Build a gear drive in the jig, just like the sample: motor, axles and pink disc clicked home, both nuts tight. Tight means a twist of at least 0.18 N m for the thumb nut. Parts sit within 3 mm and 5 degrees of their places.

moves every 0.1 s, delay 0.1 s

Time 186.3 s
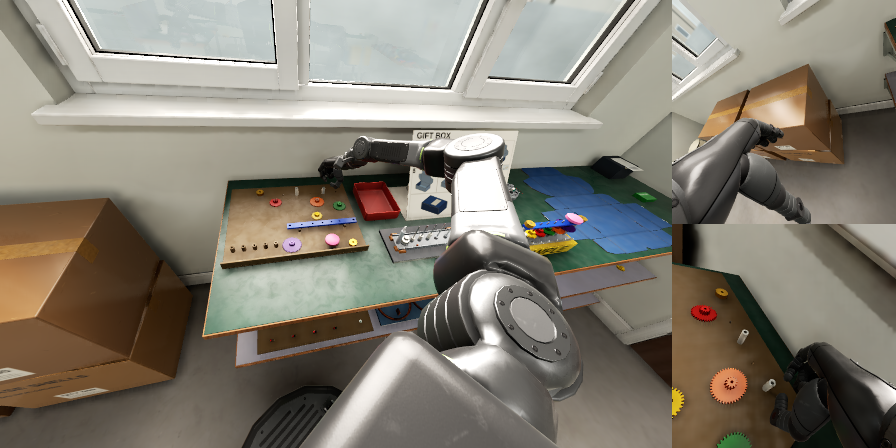C547 R510627418489599501429492570009t518530606i518564608m507544574r490540566l478539559e572553343 L391578255500600500571500429096t515512623i521394624m504394625r487393622l472396602e388544161 E454541

R498502501
hold
hold
hold
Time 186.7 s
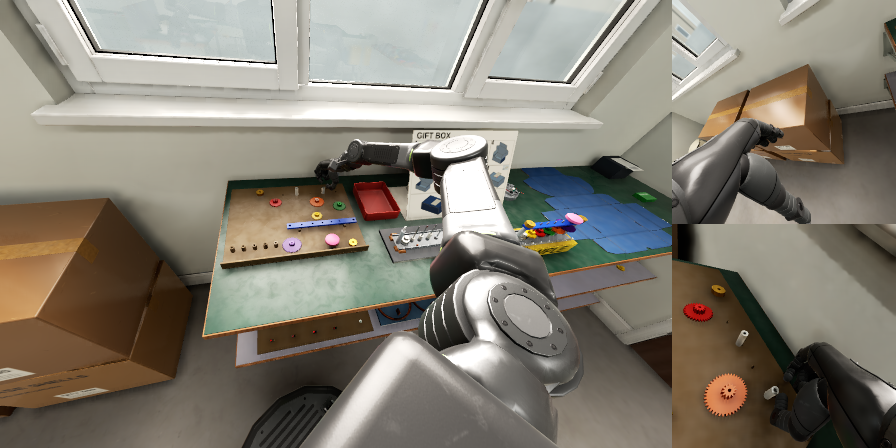C547 R506631420490599501430492571009t518530606i518564608m507544574r490540566l478539559e569555344 L391578255500600500571500429096t515512623i521394624m504394625r487393622l472396602e388544161 E454541

hold
R501498499
R502498499
hold
hold
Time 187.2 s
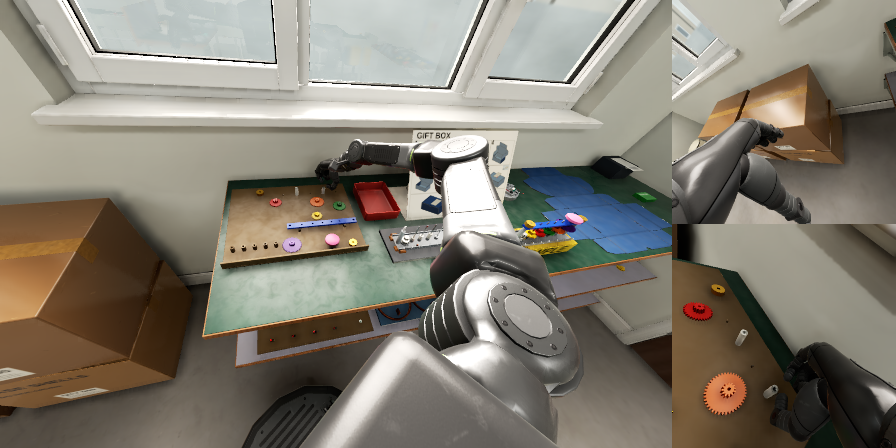C547 R507631420490599501430492571009t518530606i518564608m507544574r490540566l478539559e569555344 L391578255500600500571500429096t515512623i521394624m504394625r487393622l472396602e388544161 E454541

hold
R498504496
R497509493
R497511494
R499508497
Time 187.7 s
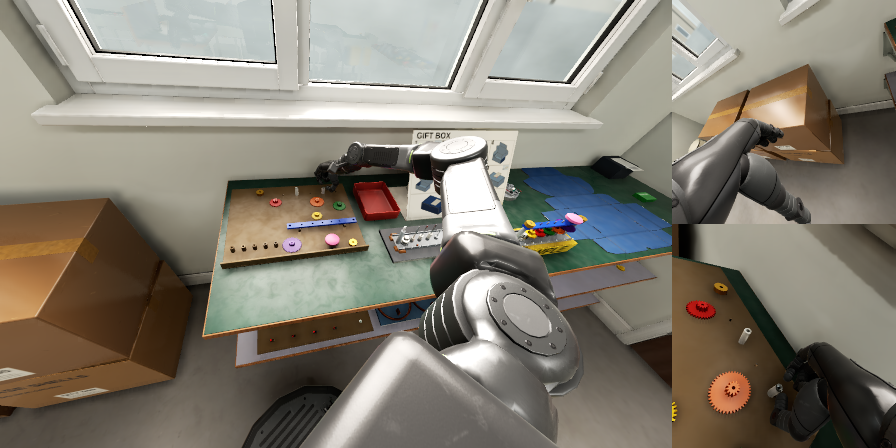C547 R506632419490599501430492571009t518530606i518564608m507544574r490540566l478539559e569555344 L391578255500600500571500429096t515512623i521394624m504394625r487393622l472396602e388544161 E454541

R500505499
hold
hold
hold
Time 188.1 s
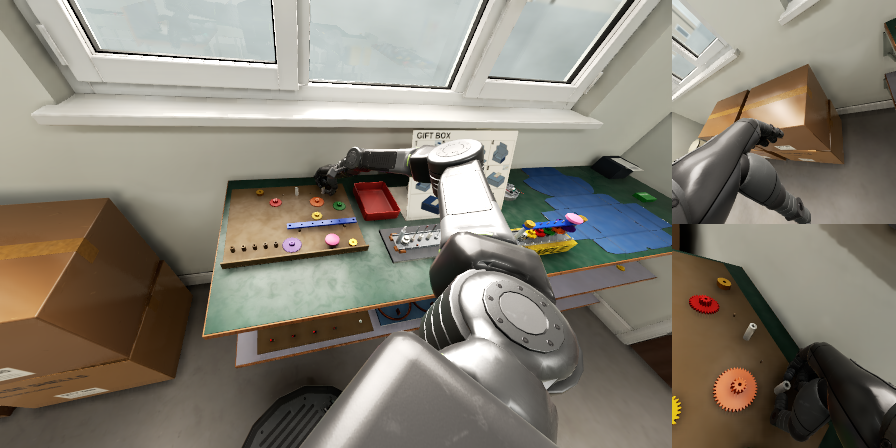C547 R506636419490599501430492571009t518530606i518564608m507544574r490540566l478539559e569557344 L391578255500600500571500429096t515512623i521394624m504394625r487393622l472396602e388544161 E454541

Rt500505500i501495500
hold
Ri501495500
Rt500502500i500495500
Rt500499500i500497500
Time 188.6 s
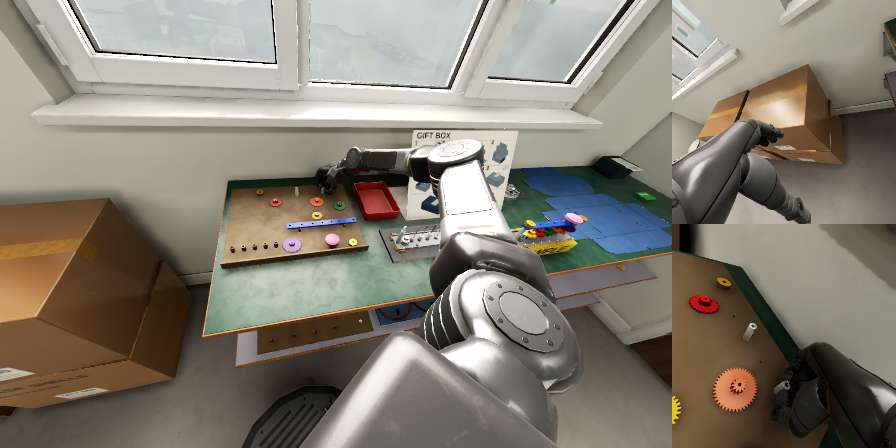C547 R506636419490599501430492571002t518534606i519559608m507544574r490540566l478539559e569557344 L391578255500600500571500429096t515512623i521394624m504394625r487393622l472396602e388544161 E454541

Rt500499499i500498498
Rt501502498i501497497m500500498r500500497l501500498
Rt501505497i501496497m500500497
Rm500500497r500500497l501500497
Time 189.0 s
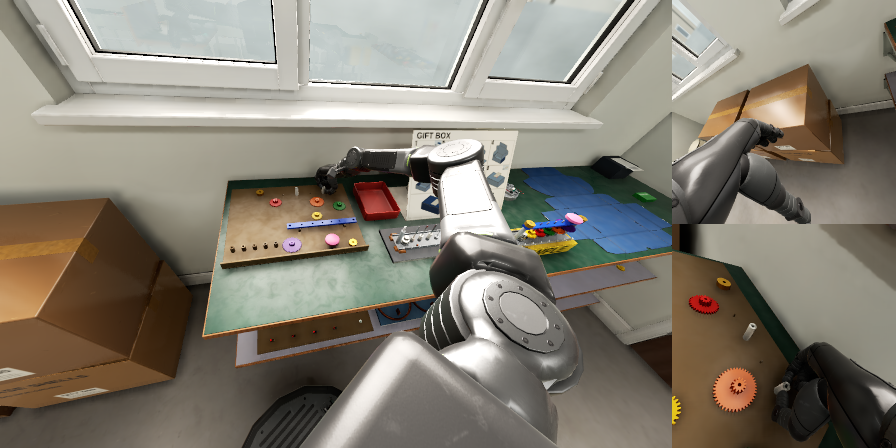C547 R506636419490599501430492571002t518534606i519557607m507544573r490540565l479539558e569557344 L391578255500600500571500429096t515512623i521394624m504394625r487393622l472396602e388544161 E454541

R500497499t500505498i501495498m500500497r500500497
R500495499m500500497r500500497l500500498
R500492499t500505498i501494498m500500497r500500497l500500498
R500489499m500500497r500500497l500500498
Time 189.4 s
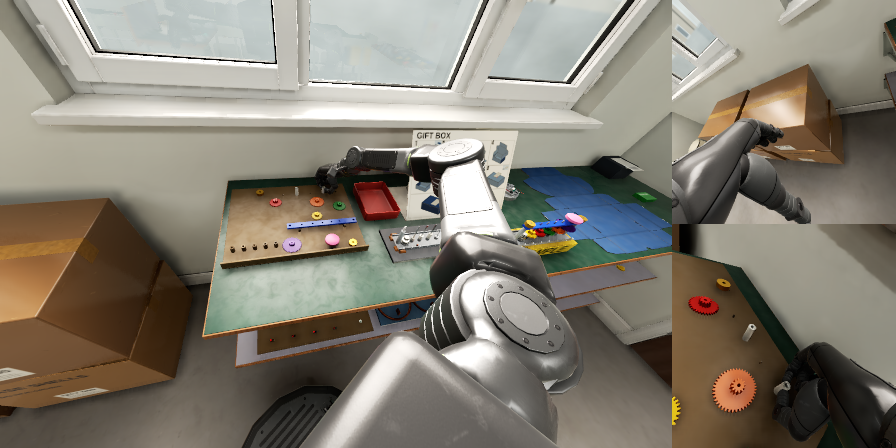C547 R506635419490599501430492571000t518535606i519557607m507544569r490540561l479540555e569556344 L391578255500600500571500429096t515512623i521394624m504394625r487393622l472396602e388544161 E454541

R500487499t501506498m500500497l500501498
R507482494m500500497r500501497l500501498
R520475488
R534473482501499500500m500501498l500501498
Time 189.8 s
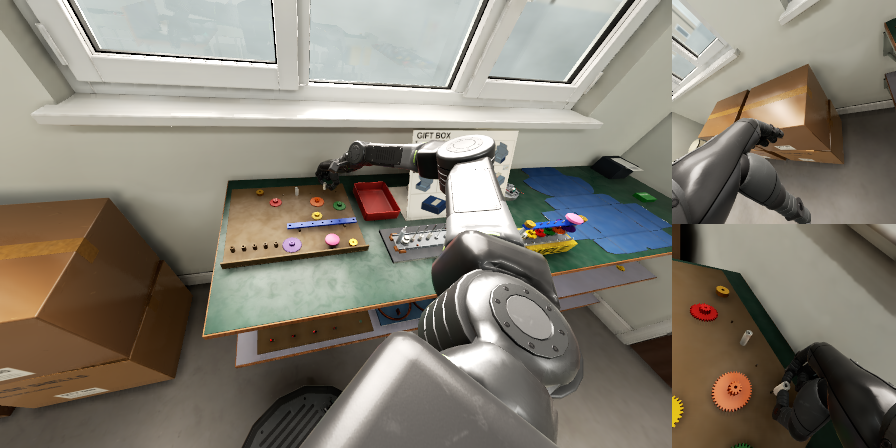C547 R507630418490599501430492571000t517535606i519556608m507544566r490540558l479540553e571554343 L391578255500600500571500429096t515512623i521394624m504394625r487393622l472396602e388544161 E454541

R543479477
R548484474500498500500m500501498r499501499
R548487474499498500500
R549488474499498500500
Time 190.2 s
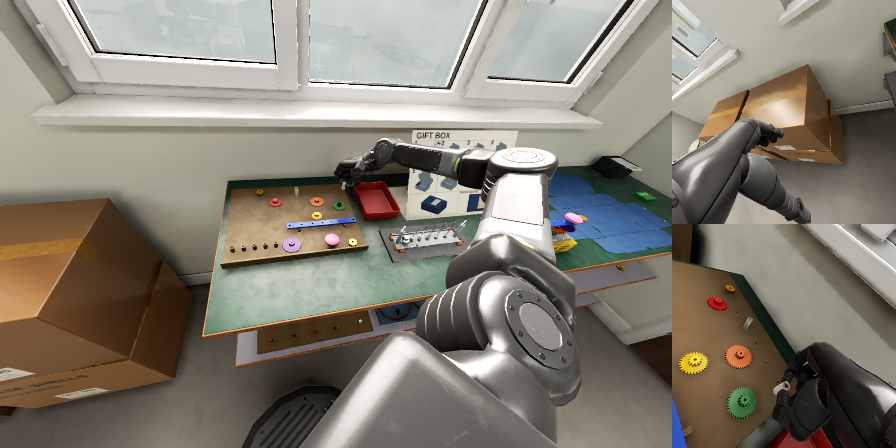C547 R523622410490599503429491569001t517535606i519556608m507545563r490541557l478541551e590552334 L391578255500600500571500429096t515512623i521394624m504394625r487393622l472396602e387545162 E454541

R549488474r500502499
R549489474499498500500
R550489473499498500500e530516460
R549488473500498500500e526519461
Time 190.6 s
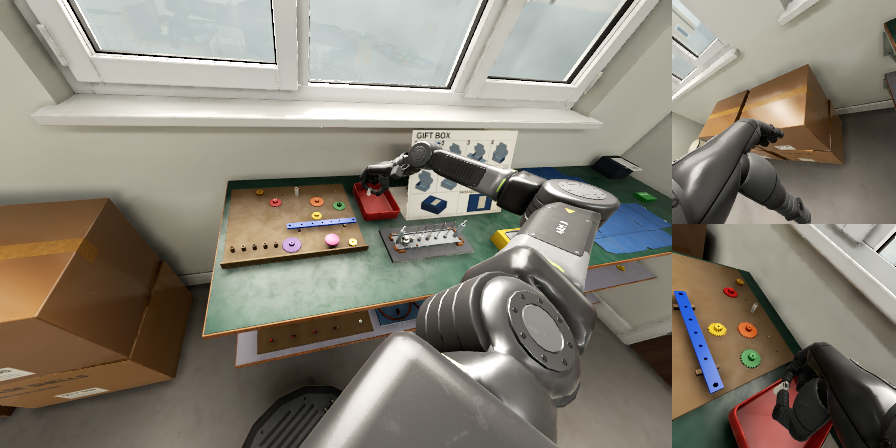C547 R546617397490599502427491568001t517535606i519556608m507545563r490543556l478541551e607557318 L391578255500600500571500429096t515512623i521394624m504394625r487393622l472396602e387545162 E454541

R549489474500498500500
R549489475499497499500
R549489474
R548488475499498500500
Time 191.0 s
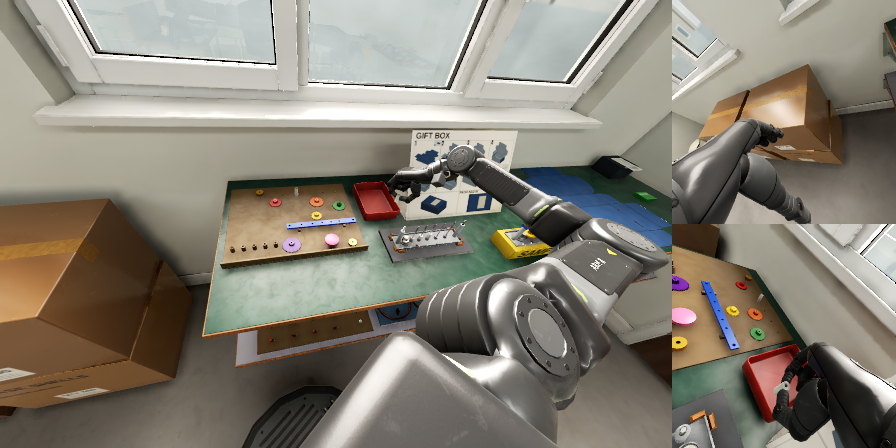C547 R567613387490599501425491566001t517535606i519556608m507545563r490543556l478541551e617564302 L391578255500600500571500429096t515512623i521394624m504394625r487393622l472396602e387545162 E454541

R549489475500498500500
R549490475e508509470
R548491475499499500500
R542496478499499500500
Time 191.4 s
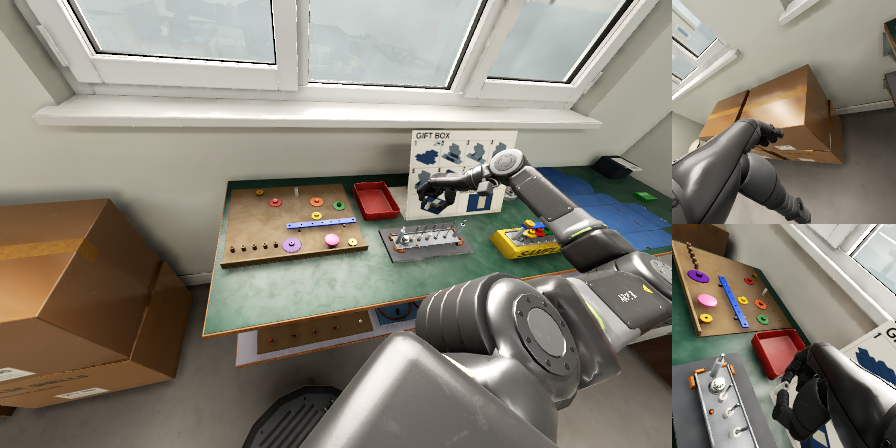C546 R585609377490599502424491564001t517535606i519556608m507545563r490543556l478541551e621567288 L391578255500600500571500429096t515512623i521394624m504394625r487393622l472396602e387545162 E454541

R532503483
R521507489500499500500
R509506495
R501504499
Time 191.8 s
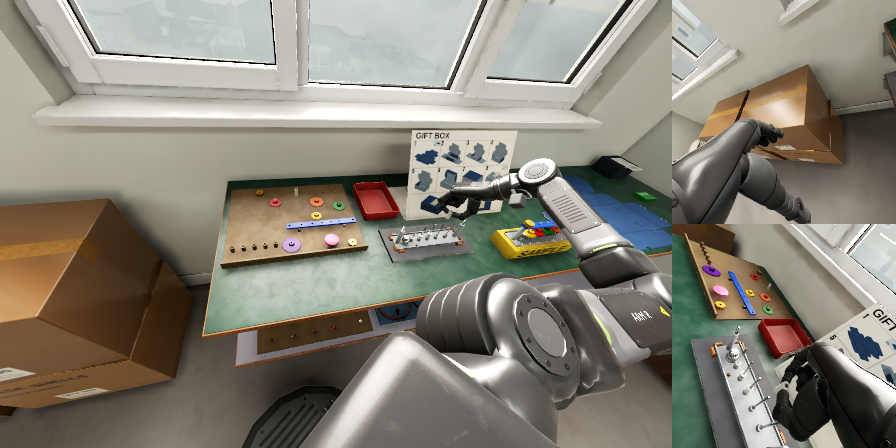C546 R600610370489599501423491563001t517535606i519556608m507545563r490543556l478541551e622569280 L391578255499600500571500429096t515512623i521394624m504394625r487393622l472396602e387545162 E454541

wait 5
R498499500
hold
R498499500
hold
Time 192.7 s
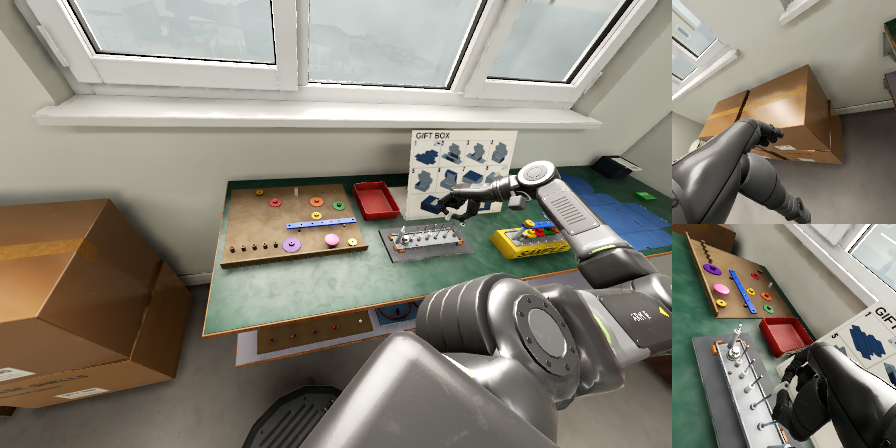C546 R600611370489599501423491563001t517535606i519556608m507545563r490543556l478541551e622569280 L391578255499600500571500429096t515512623i521394624m504394625r487393622l472396602e387545162 E454541

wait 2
R499501500
R499504499
R499505498
R499504498
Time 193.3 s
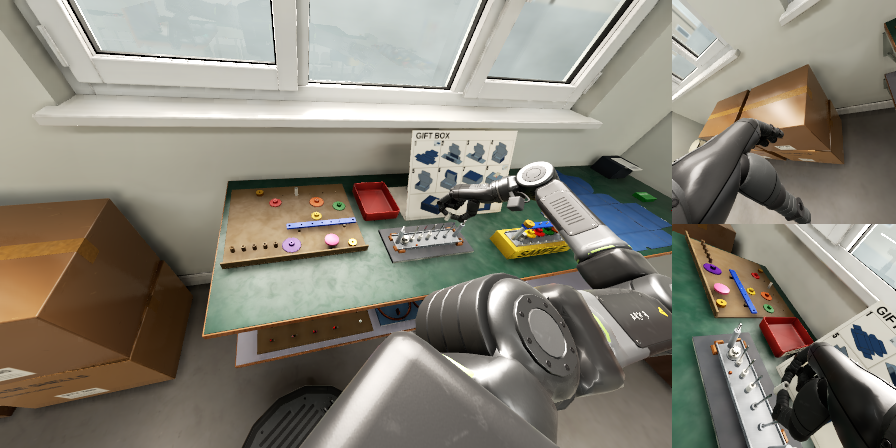C546 R600612370489599501423491563001t517535606i519556608m507545563r490543556l478541551e622570280 L391578255499600500571500429096t515512623i521394624m504394625r487393622l472396602e387545162 E454541

R499504499
R499504499
R499504500
R499504500
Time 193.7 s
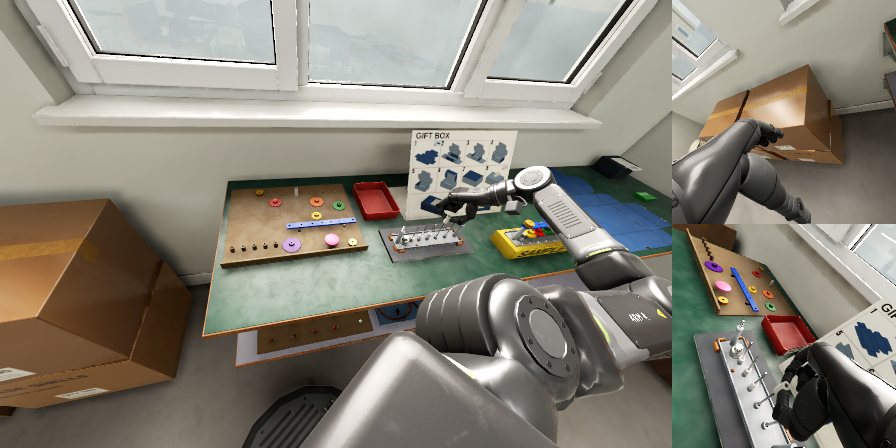C546 R600615369489599501423491563001t517535606i519556608m507545563r490543556l478541551e622570279 L391578255499600500571500429096t515512623i521394624m504394625r487393622l472396602e387545162 E454541

R499502500
hold
R499499500
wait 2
R499513500
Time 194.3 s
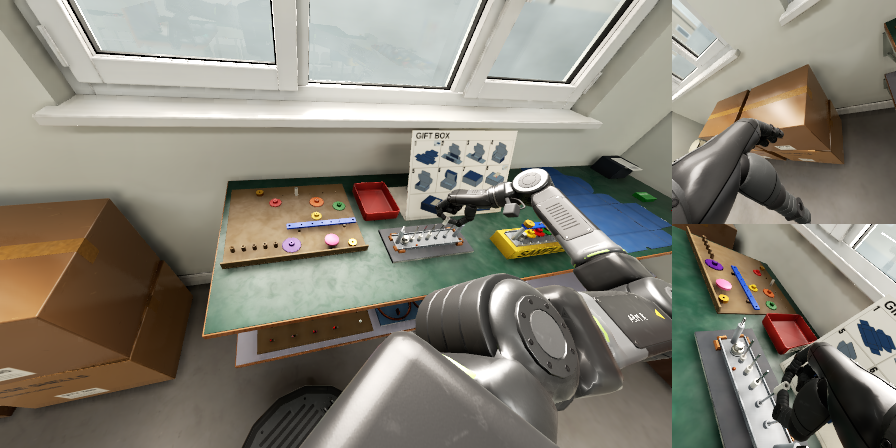C546 R600616369489599501423491563001t517535606i519556608m507545563r490543556l478541551e622571279 L391578255499600500571500429096t515512623i521394624m504394625r487393622l472396602e387545162 E454541

R499526500
R500531500
R500527500
R499519499
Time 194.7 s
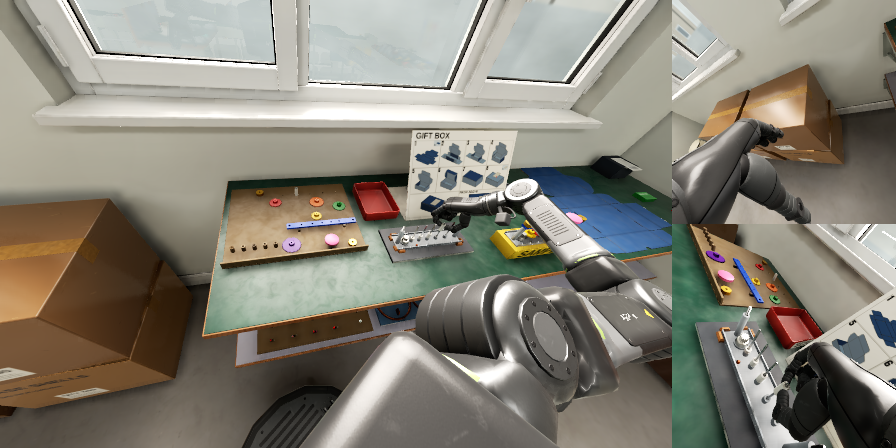C546 R600625369489599501423491563001t517535606i519556608m507545563r490543556l478541551e621574280 L391578255499600500571500429096t515512623i521394624m504394625r487393622l472396602e387545162 E454541

R499510499
hold
R499500500
R499499500
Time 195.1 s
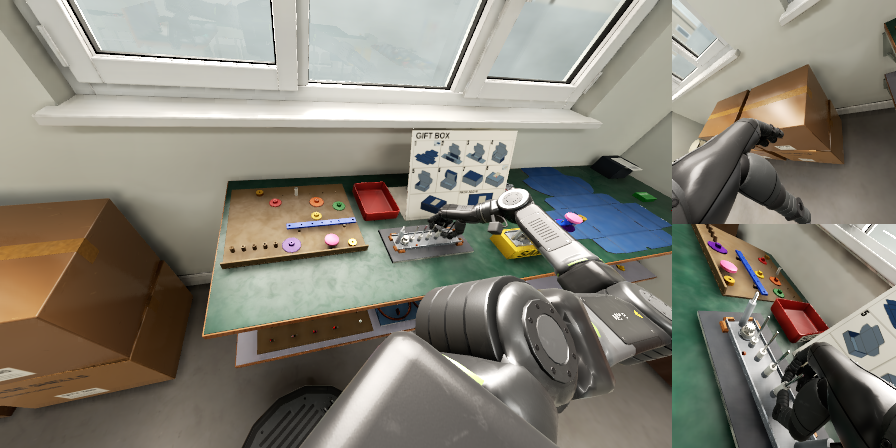C546 R600631369489599501423491563001t517535606i519556608m507545563r490543556l478541551e621576280 L391578255499600500571500429096t515512623i521394624m504394625r487393622l472396602e387545162 E454541

hold
Rt501504498i500496498
Rt500501499i500498499
Rt500499500i500501500
Rt500499500
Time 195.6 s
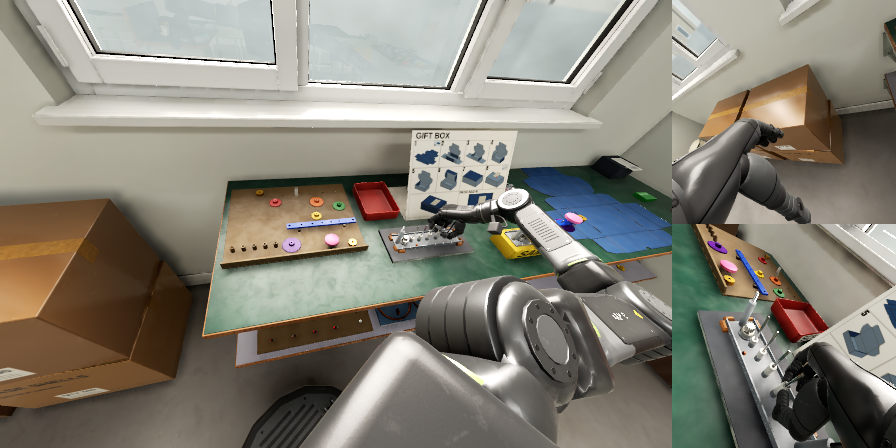C546 R600631369489599501423491563001t518535606i519556608m507545563r490543556l478541551e621576280 L391578255499600500571500429096t515512623i521394624m504394625r487393622l472396602e387545162 E454541

Rt500498500i500502500
Rt500497500i500502500
Rt500495501i500504499
Rt500497500i500505500m500499502r500499502l500499502
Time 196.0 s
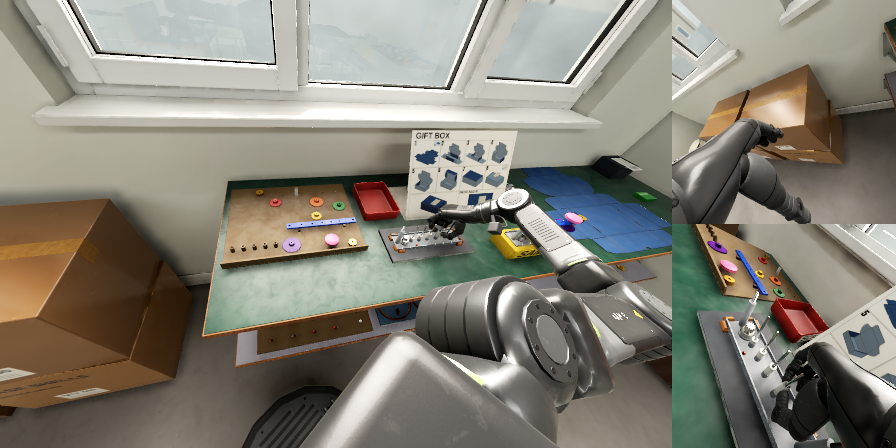C546 R600631369489599501423491563005t518532606i519559608m507545563r490543556l478541551e621576280 L391578255499600500571500429096t515512623i521394624m504394625r487393622l472396602e387545162 E454541

Rt500499500i499504500m500499506r500498504l500499503
Rt500501500m499500507r500499503
R499495500m499500506r500499506l501499505
R499477500m500500506
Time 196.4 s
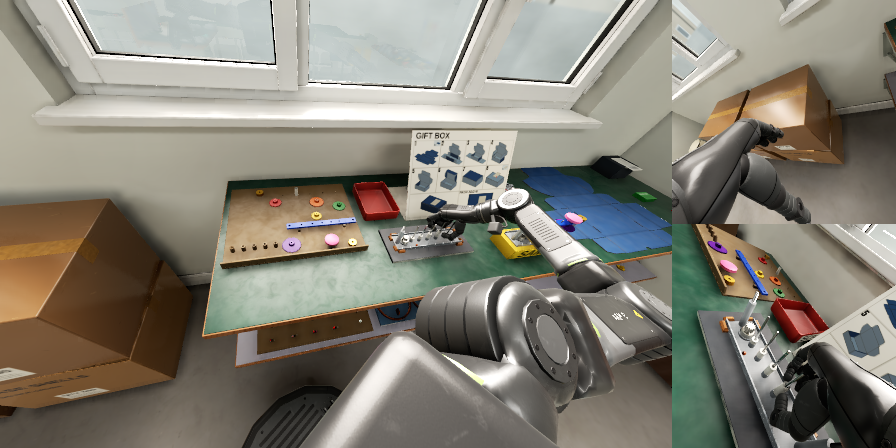C546 R600631369489599501423491563009t517530606i518564608m507544568r490541559l478540554e621576280 L391578255499600500571500429096t515512623i521394624m504394625r487393622l472396602e387545162 E454541

R497458501m500499504l500500503
R485453505m500500503r500500502l500500502e503486503
R471460510r500500502
R459478516500501499500m500500501
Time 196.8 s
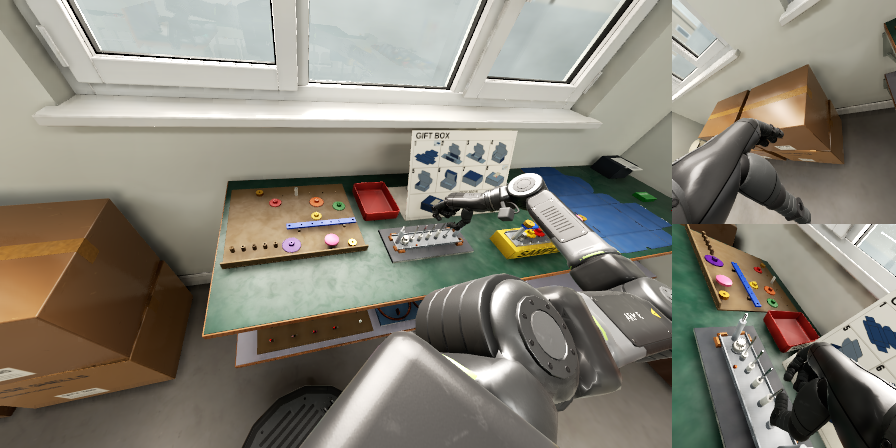C546 R598617370489599501423491563009t518530607i518564608m506543573r490541564l478540558e622571280 L391578255499600500571500429096t515512623i521394624m504394625r487393622l472396602e387545162 E454541

R451493519l501500501
R448503519499501500500r500499501
R447504519500502501500
R447505519
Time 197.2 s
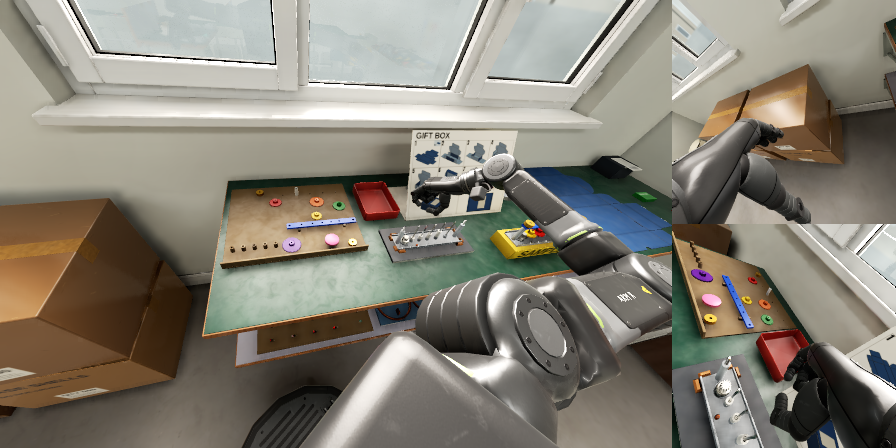C547 R579612377490600500424492564009t518530607i518564608m506543574r490541565l479539559e621567289 L391578255499600500571500429096t515512623i521394624m504394625r487393622l472396602e387545162 E454541

R447505519501501500500e489492533
R447506520500501500500e485492535 Le500502501
R447506519500502500500e483489537
R448504519e480486537 Le501495499
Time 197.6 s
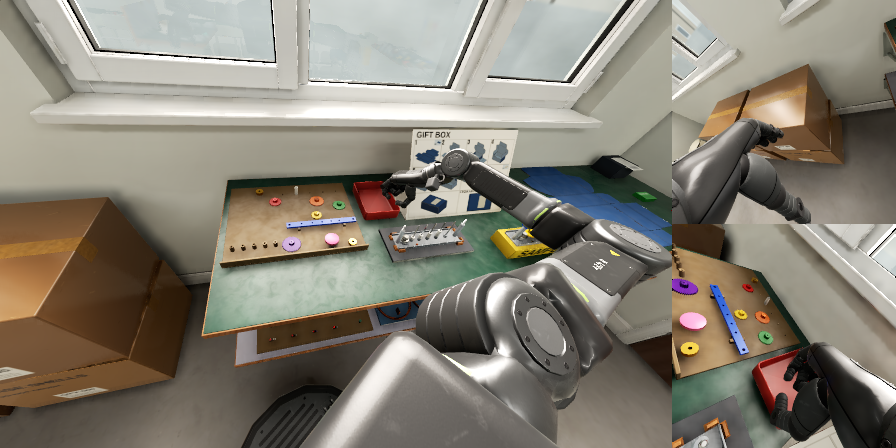C547 R557615385490599500425492565009t518530607i518564608m506543574r490540566l479539559e616563303 L391578255500600500571500429096t515512623i521394624m504394625r487393622l472396602e387545162 E454541

R448507518e476488537
R448504520501502500500
R449505519
R448506518501502500500
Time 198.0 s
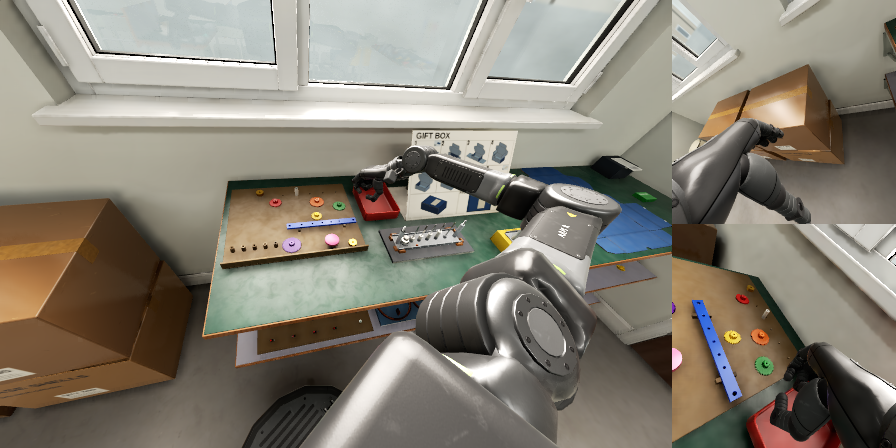C547 R535618394490600501426492567009t518530607i518564608m506543574r490540566l479539559e606557319 L391578255499600500571500429096t515512623i521394624m504394625r487393622l472396602e387544162 E454541

R448505519
R448505519500502500500
R448505519
R449506518501501500500e451491527
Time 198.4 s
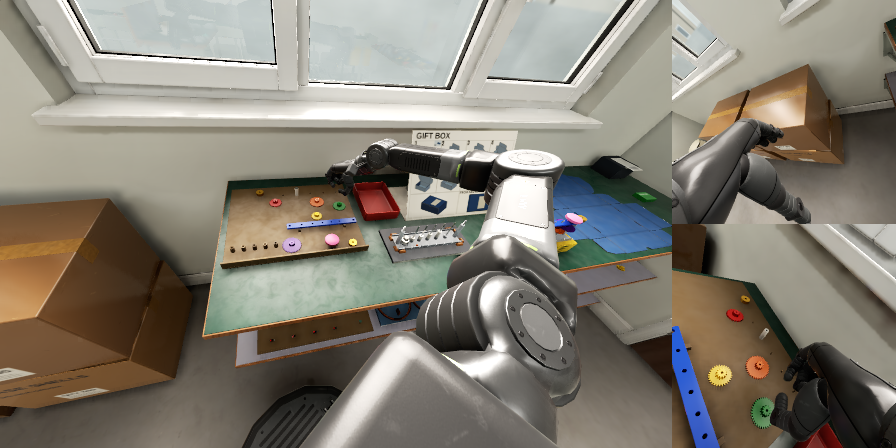C547 R514621402490600501428492569009t518530607i518564608m506543574r490540566l479539559e590552334 L391578255499600500571500429096t515512623i521394624m504394625r487393622l472396602e387544162 E454541

R449506518501501500500
R451506518
R455509517501501500500
R466512513
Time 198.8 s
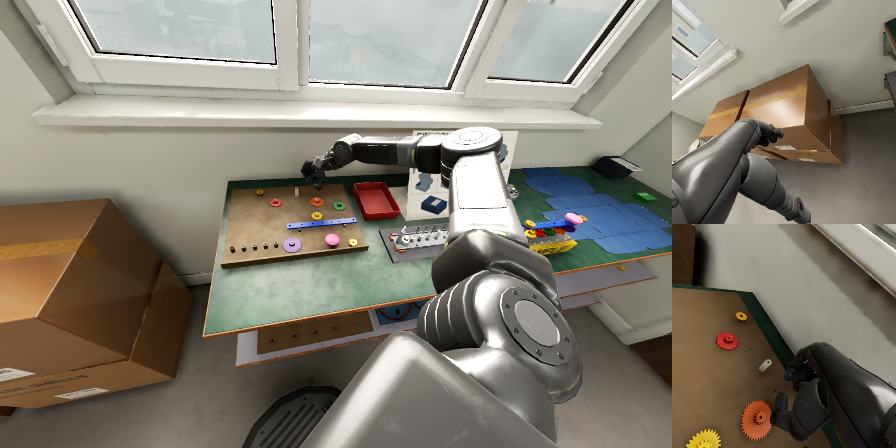C547 R492624410490600501429493570009t518530607i518564608m506543574r490540566l479539559e569550344 L391578255500600500571500429096t515512623i521394624m504394625r487393622l472396602e388544161 E454541

R478514508501501500500
R491509503
R498502501
hold
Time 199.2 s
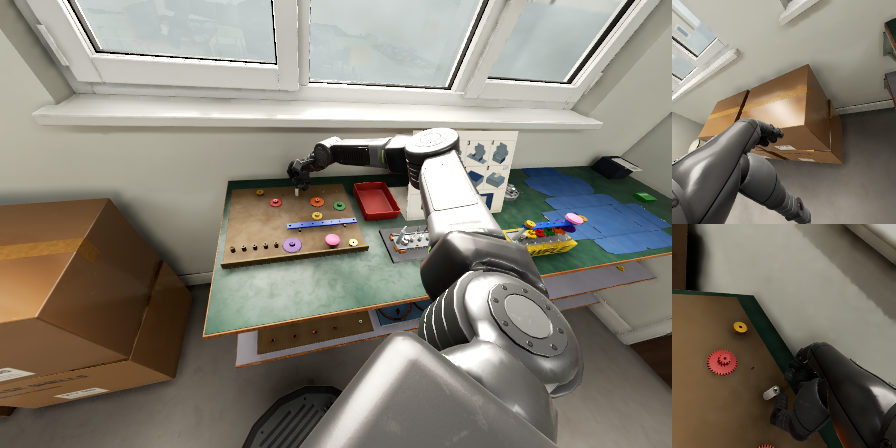C547 R482630414491600501429493570009t518530607i518564608m506543574r490540566l479539559e556554347 L391578255500600500571500429096t515512623i521394624m504394625r487393622l472396602e388544161 E454541

hold
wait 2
R501498499
R502498499
R502498499
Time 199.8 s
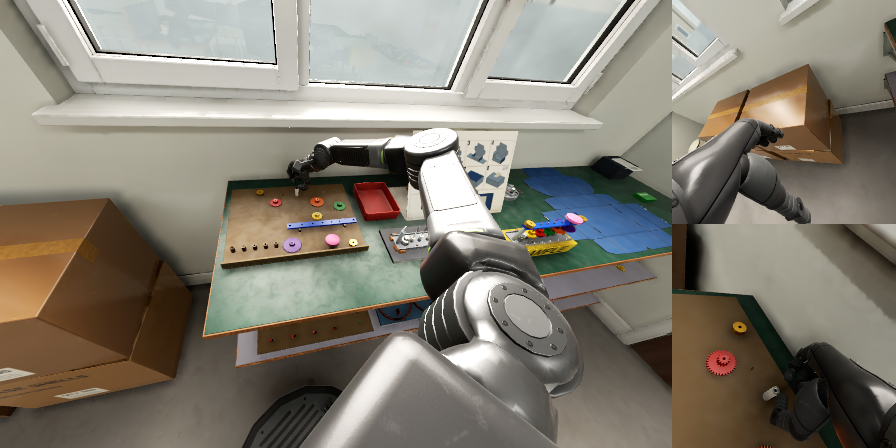C547 R482630415491600502429492570009t518530607i518564608m506543574r490540566l479539559e556554347 L391578255500600500571500429096t515512623i521394624m504394625r487393622l472396602e388544161 E454541

hold
hold
R499504496
R497509494500500501500
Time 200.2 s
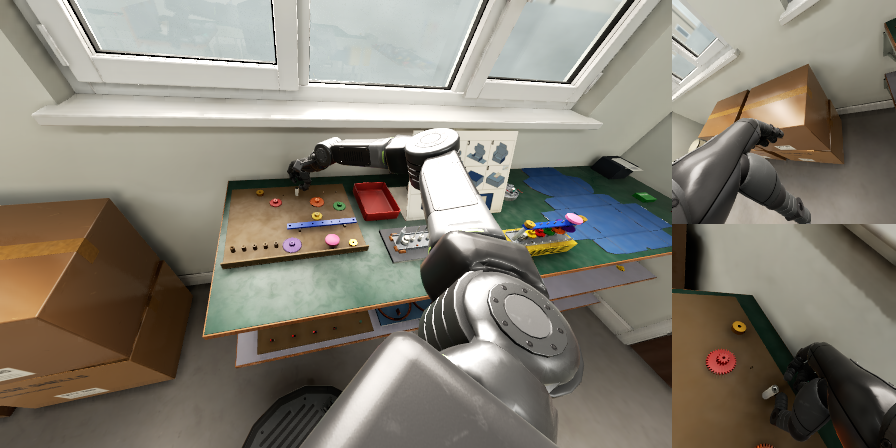C547 R482630415490600502429492570009t518530607i518564608m506543574r490540566l479539559e557554347 L391578255500600500571500429096t515512623i521394624m504394625r487393622l472396602e388544161 E454541

R498511495
R499509498
R500505499
hold
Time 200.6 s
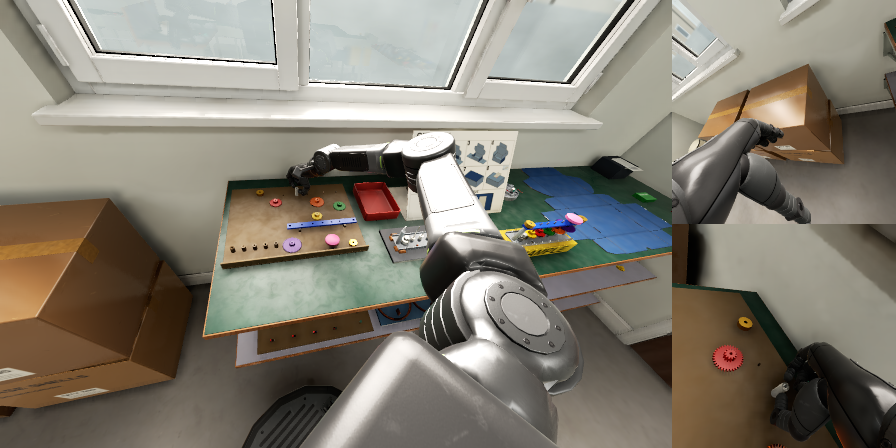C547 R481634413490599502429492570009t518530607i518564608m506543574r490540566l479539559e556556347 L391578255500600500571500429096t515512623i521394624m504394625r487393622l472396602e388544161 E454541

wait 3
Rt500503500i500497500
Rt500505500i501495500
Ri501495500
Ri501495500
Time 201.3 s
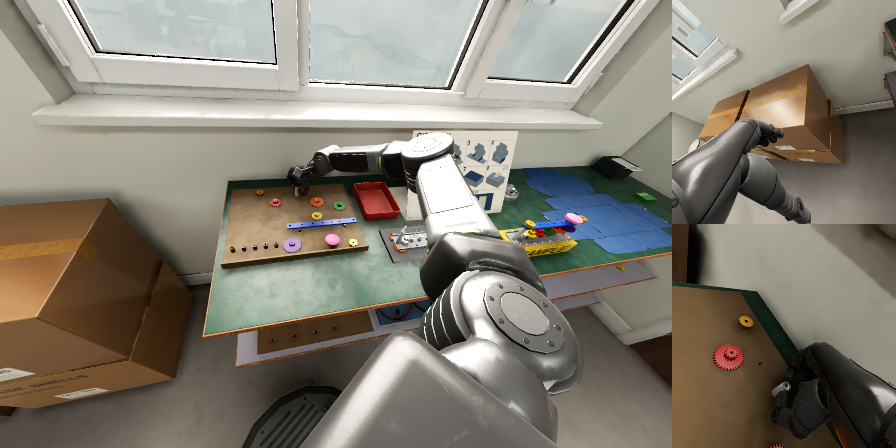C547 R481635413490599502429492570005t518533607i518562608m506543574r490540566l479539559e556556347 L391578255500600500571500429096t515512623i521394624m504394625r487393622l472396602e388544161 E454541

Ri500495500
Rt500497499i500499499
Rt500500498i500498498m500500499r500500499l500500499
Rt501504497i501496497m500500497r500500497l500500497
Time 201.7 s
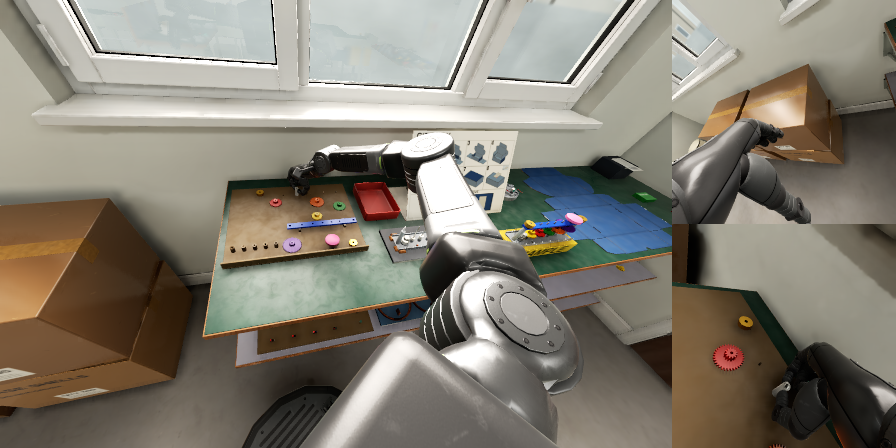C547 R481635413490599502429492570003t517533606i518558608m506543574r490540566l479539559e556556347 L391578255500600500571500429096t515512623i521394624m504394625r487393622l472396602e388544161 E454541

hold
Rt501505499i501494498m500500497r500500497
R500497499m500500497r500500497l501500498
R500494499t500505498m500500497l501501498
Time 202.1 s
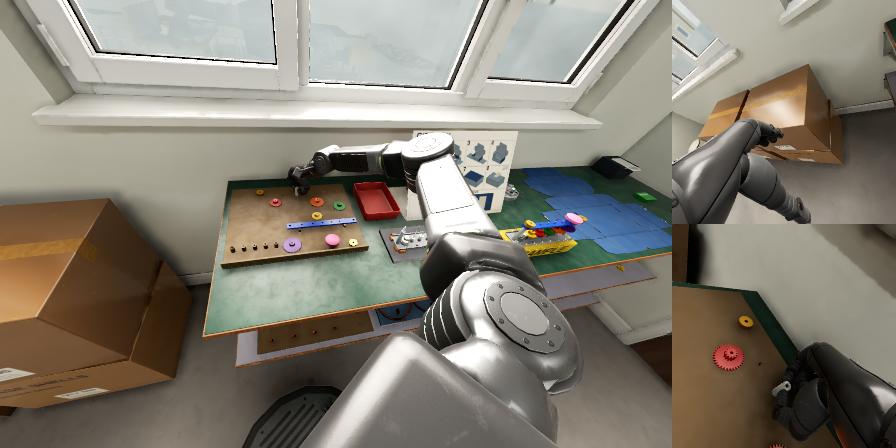C547 R481635413490599502429492570001t518534605i519557607m506543571r490540563l479540557e556556347 L391578255500600500571500429096t515512623i521394624m504394625r487393622l472396602e388544161 E454541

R501490499t500506497i501494497m500500497r500500497l501501498
R501488499m500500497r500500497l500500498e501491500
R503485498
R515478494m500500497r500501498l500500498
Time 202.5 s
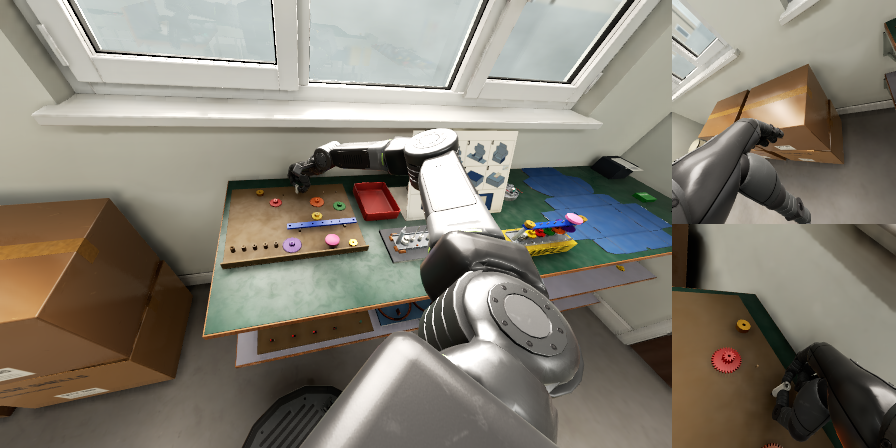C547 R481631413490599502429492570000t517534606i519556608m506543567r490540559l479540554e556554347 L391578255500600500571500429096t515512623i521394624m504394625r487393622l472396602e388544161 E454541

R531474489500499500500
R545477485
R551483482500498500500m500501498r499501499l500501499
R554488481499497500500
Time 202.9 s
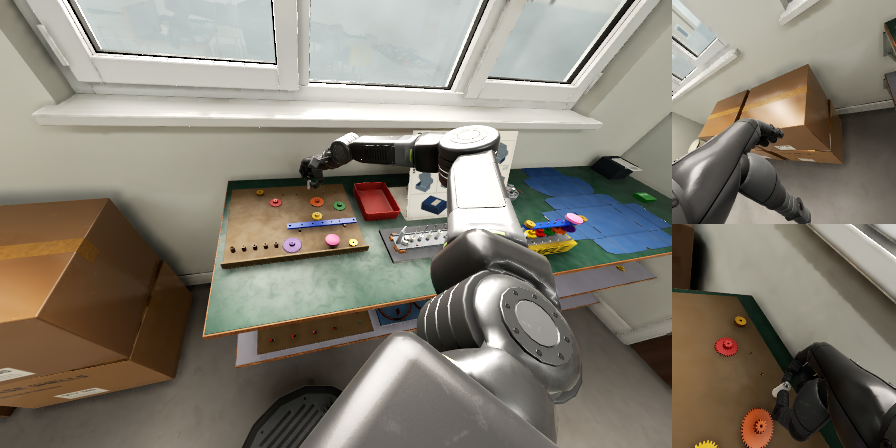C547 R493623410490599502429491570000t517534606i519556608m506543564r490541558l479540552e570550344 L391578255500600500571500429096t515512623i521394624m504394625r487393622l472396602e388544161 E454541

R553490482499497500500
R554491482500497500500r500501499l500501499
R555491481500497500500
R555490481499497500500
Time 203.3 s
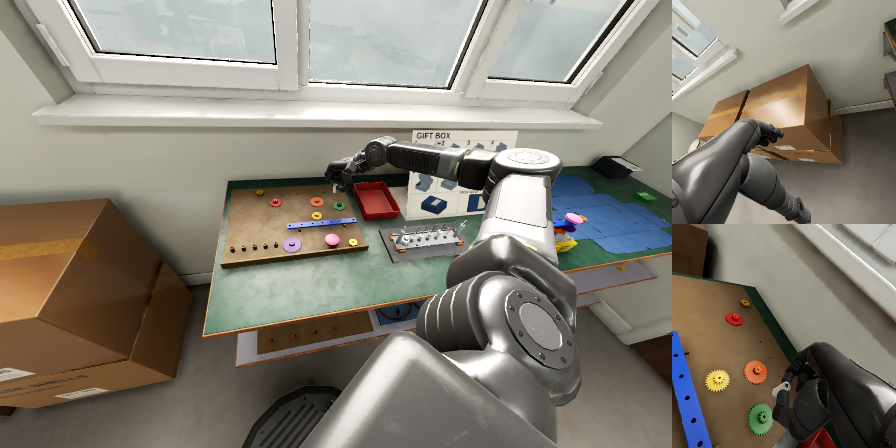C547 R518618401489599502426491567001t517534606i519556608m506544563r490542557l478542551e592552333 L391578255500600500571500429096t515512623i521394624m504394625r487393622l472396602e388544161 E454541

R554490482499497500500e534513465
R554490482500497500500e531517464
R553491482500497500500e528517464
R553491481499497500500e524515464
